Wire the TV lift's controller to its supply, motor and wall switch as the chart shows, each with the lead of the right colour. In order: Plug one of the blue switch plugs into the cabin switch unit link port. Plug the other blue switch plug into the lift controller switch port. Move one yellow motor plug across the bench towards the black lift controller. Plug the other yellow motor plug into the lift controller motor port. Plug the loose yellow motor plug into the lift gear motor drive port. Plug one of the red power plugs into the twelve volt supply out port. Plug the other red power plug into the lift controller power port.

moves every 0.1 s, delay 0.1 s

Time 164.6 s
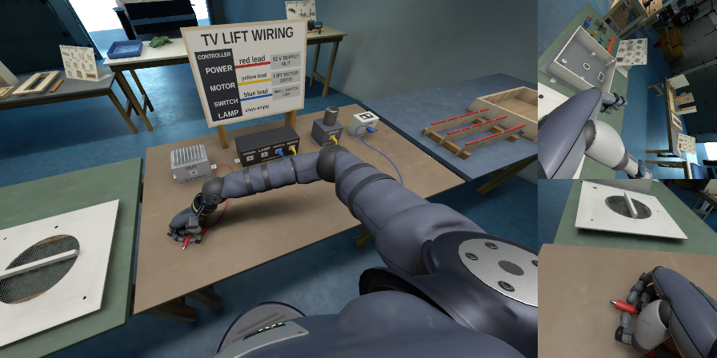C549 R437642307496593464401500513005t517532606i518562608m506543574r490540566l479539559e540582334 L353522281454510588580460546096t515512623i521394624m504394625r487393622l472396602e374531180 E478549

Rt500502500 L500500500
Rt500503500
Rt500502498i501496498
Rt501509495i502489494m500500497r500500498l500501498
Rt502515491i504484490r500500497l501500497
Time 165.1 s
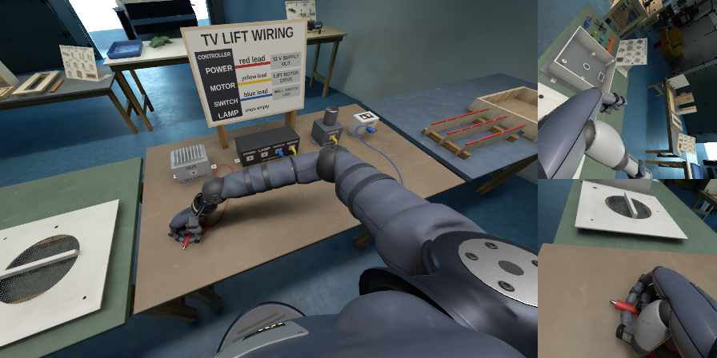C549 R437642307496593464401500513002t518534606i518558607m506543574r490540566l479539559e541582334 L353522281454510588580460546096t515512623i521394624m504394625r487393622l472396602e374531180 E478549

R500500500t501510495i502490495m500500497r500500497l501501497
R500496500t501505498i501495498m500500497r500500497l501501497
R500491501t500502499i500498499m500500497r500500497
R501484502500501500500t500502499m500500497r500500497l500500498e502489504
R501481504499503500500t500501499i500498499m500500497r500501497l500500498e504487505
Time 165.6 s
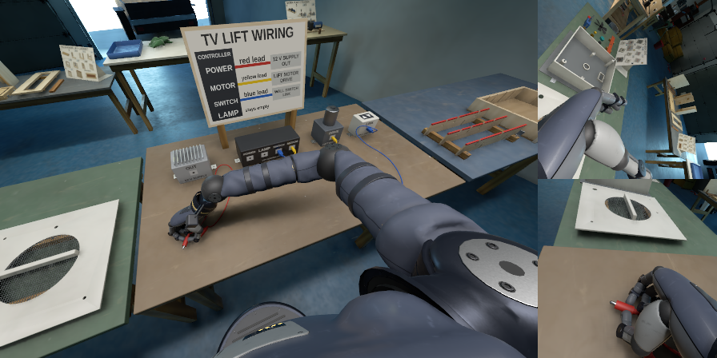C549 R437640307496593464401500513001t518534606i518557607m506543569r490541561l479540555e541582334 L353522281454510588579460546096t515512623i521394624m504394625r487393622l472396602e374531180 E478549

R500482506497508500500t500500499m500500497l500500498
R500486507496512500500i500498499m500501498l500501499
R501490509496514500500r500501500
R501494510495516499500
R501496509494517499500t500502500
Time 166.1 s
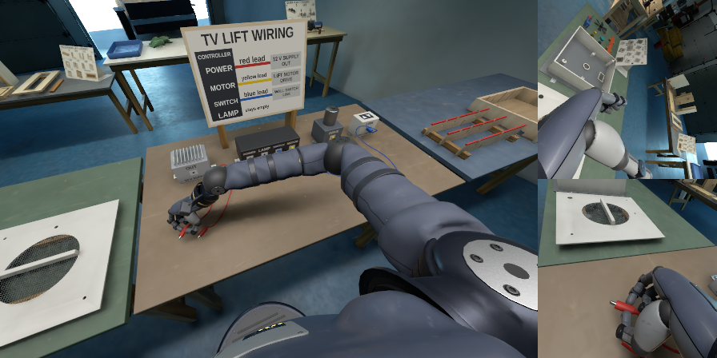C549 R437632312488591460405502532002t518534605i518558608m506544565r490542558l478541553e544578336 L353522281454510588580460546096t515512623i521394624m504394625r487393622l472396602e374531180 E478549

R500496509494518499500t500503499i501496498r500501499
R500495510495518499500m500500499l500500499
R501495509495517499500
R501496510495517500500
R501496510495517500500
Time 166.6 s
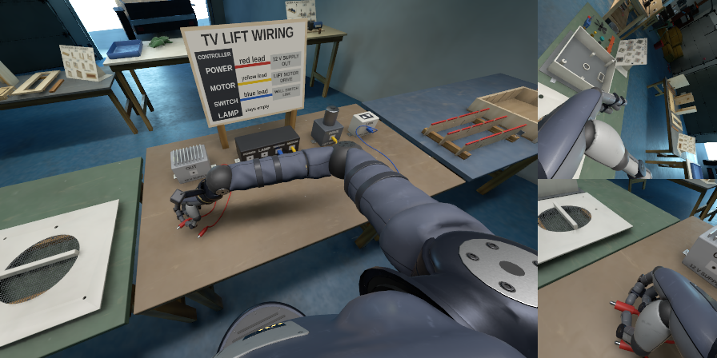C549 R436630317476587457421509561002t518534606i519557607m507544564r490543557l478541552e547581335 L353522281454510588580460546096t515512623i521394624m504394625r487393622l472396602e374531180 E478549

R501496509494518499500i500497499l501500501
R501496509494518499500m500500501e500503499
R500497509495517499500r500499501
R500497509495517499500t500502499
R501498508494517499500m500500501
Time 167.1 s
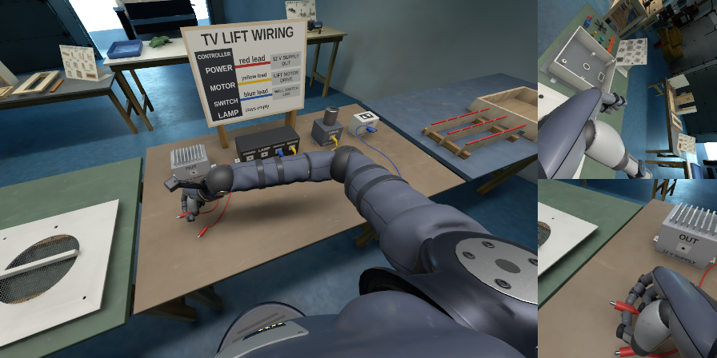C549 R436627322462583458446517583002t518534606i518558608m507544565r490542558l479541553e549583334 L353521281454510588579460546096t515512623i521394624m504394625r487393622l472396602e374531180 E478549

R501498509495517499500l500499501
R500498509495517499500m500500502r500500501
R500499508495518499500
R500499509495518500500t500501500l500500501
R501499508494517500500r500500501e494502498
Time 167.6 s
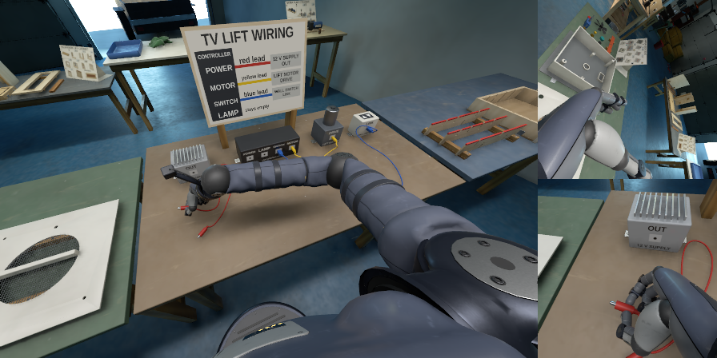C549 R436626327450579465477527593002t518534606i518558608m507544567r490542559l479540554e546587332 L353521281454510588579460546096t515512623i521394624m504394625r487393622l472396602e374531180 E478549

R501499508494517499500m500500501
R500500509495517499500
R500501508495517499500
R500500508495517499500
R500500508495518499500
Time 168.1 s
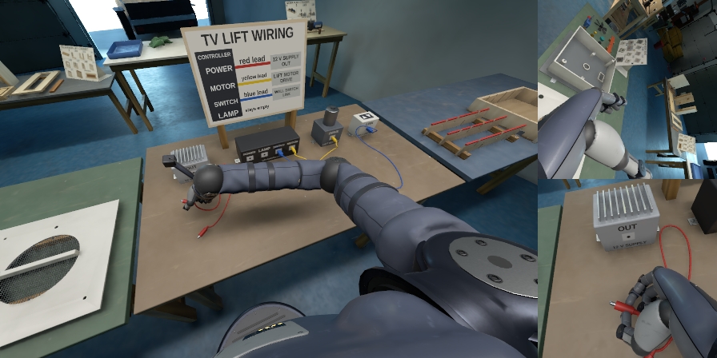C549 R436626332440576475509537592002t517534607i518557608m507544568r490542560l478540554e543590331 L353522281454510588579460546096t515512623i521394624m504394625r487393622l472396602e374532180 E478549

R500501509494518499500
R500501509494517499500e489501498
R500502508495517499500e489500498
R500502508495517499500e488502497
R500502508495517499500e488503496
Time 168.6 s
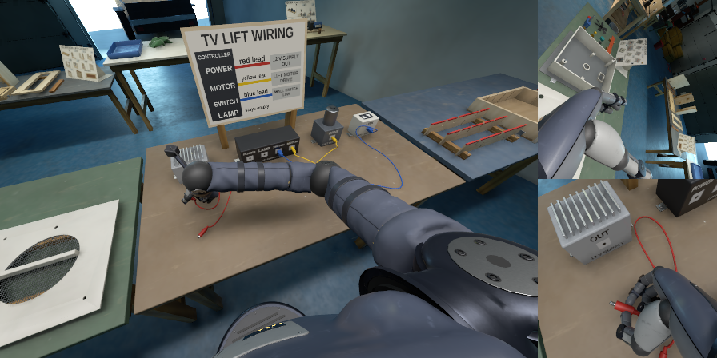C549 R436627338435575488539546580002t517533607i518557608m507544568r490542560l478540554e536591329 L353522281454510588579460546096t515512623i521394624m504394625r487393622l472396602e374532180 E478549

R500502508495518499500e487502496
R500502508495518499500
R499502508495517499500
R499503508495517499500
R500503508494517500500
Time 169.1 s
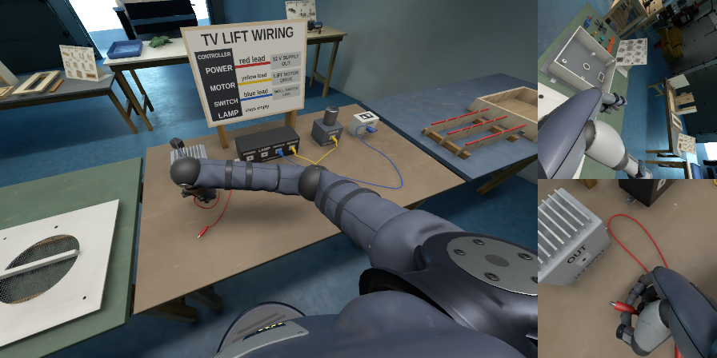C549 R435628343435576502563553557002t517533607i518557608m507544568r490542560l478540554e529593326 L353521281454510588579460546096t515512623i521394624m504394625r487393622l472396602e374531180 E478549

R499503508494517500500t501502498i500498499
R499503508495516499500
R500502507496514499500
R500501505497510500500
R500501503499506500500
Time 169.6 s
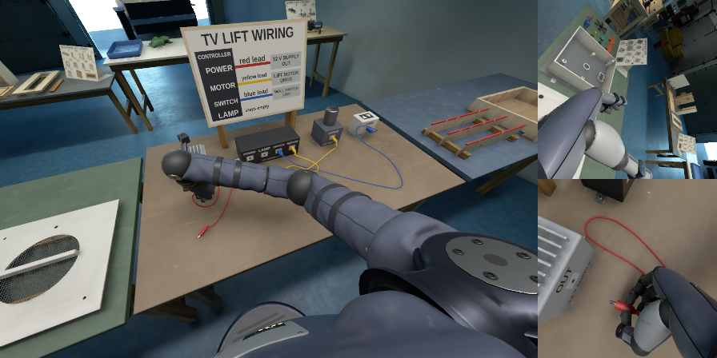C549 R435630348438577514577556531002t518534606i518558608m507544568r490542560l478540554e522593323 L353522281454511588579460546096t515512623i521394624m504394625r487393622l472396602e374531180 E478549

R500500501500503500500
Re499496502
hold
hold
hold
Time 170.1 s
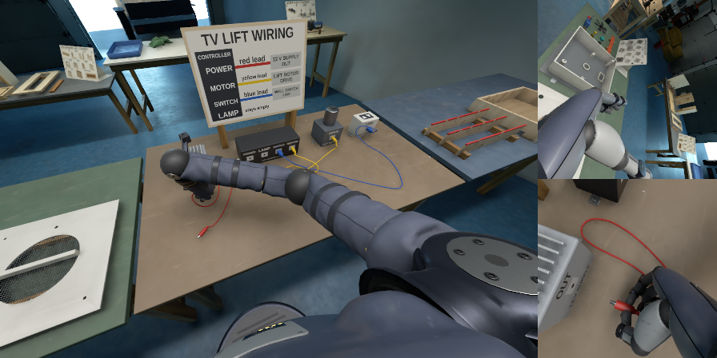C549 R435630348438577516578556527002t518534606i518558608m507544568r490542560l478540554e521593323 L353522281454510588580460546096t515512623i521394624m504394625r487393622l472396602e374532180 E478549

R499502505
R496503511499499500500
R493503516
R492504520500499500500
R492505522
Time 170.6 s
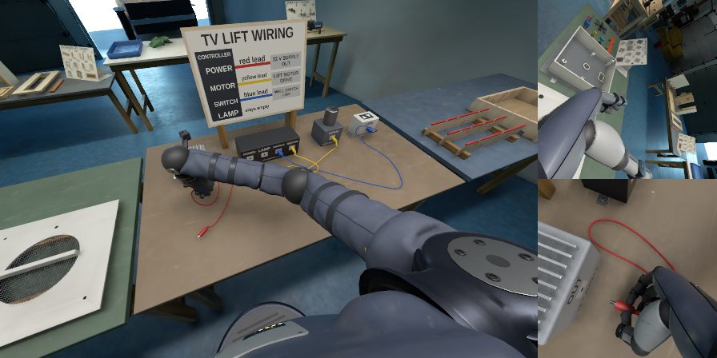C549 R433631354438578514578557528002t518534606i518558608m507544568r490542560l478540554e519591323 L353522281454510588579460546096t515512623i521394624m504394625r487393622l472396602e374532180 E478549

R493504519i501497499m500500499e491488502
R496502513t500502499i501496498r500500499e495488504
R498499509t500503499i501495498m500500498r500500498l500501499e497490504
R498499506i500496498l500501498e497492503
R498500505l501500499e497493502
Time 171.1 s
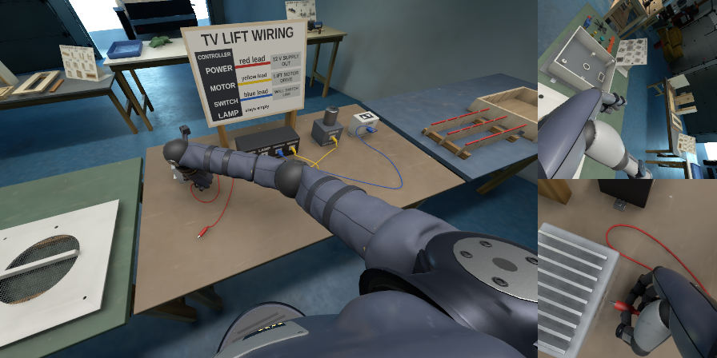C549 R430633362438577514578556528001t518534606i519557608m507544566r490542559l478541554e516586324 L353522281454510588579460546096t515512623i521394624m504394625r487393622l472396602e374532180 E478549

R498500504t500507497i501493496r499500500e498493502
R499499504t501511495i502489494e498494502
R498499505t501512494m500501499r500501499l500501499e497493502
R497499506t501512493i502488493m500501498r500501498e496491502
R497498507t502515492i503486491l500501498e495491501
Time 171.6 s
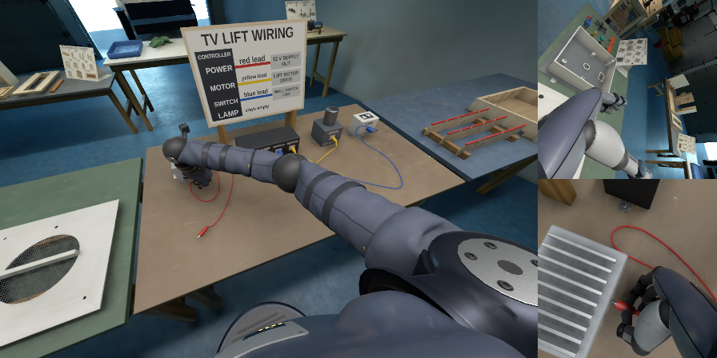C549 R429633364438577514578556528000t517535605i519557607m507545565r490542558l479541553e514582326 L353521281454510588580460546096t515512623i521394624m504394625r487393622l472396602e374531180 E478549

R496498509t503517491i503483489m500500498e494491500
R494496510t504518490i501480486e493490500
R495497511t505520487i504479484r500501499e493490500
R495498511t506522485i506477482e494491500
R495498510t505522485e494491500
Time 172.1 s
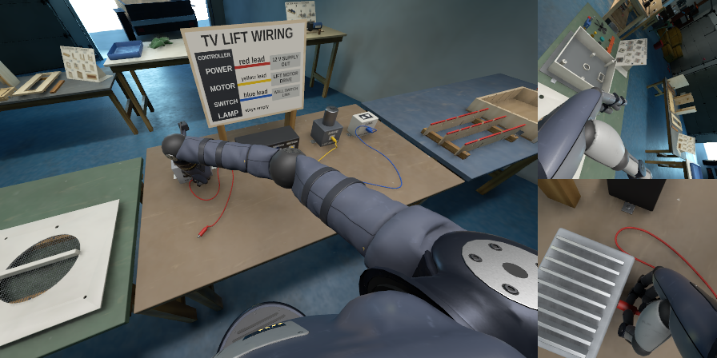C549 R427632367439578514578556528000t516536605i518557608m507545563r490543556l478542551e512578327 L353521281454510588580460546096t515512623i521394624m504394625r487393622l472396602e374532181 E478549

R496498508e495491501
R495499508
R496498508
R497496508
R497497508
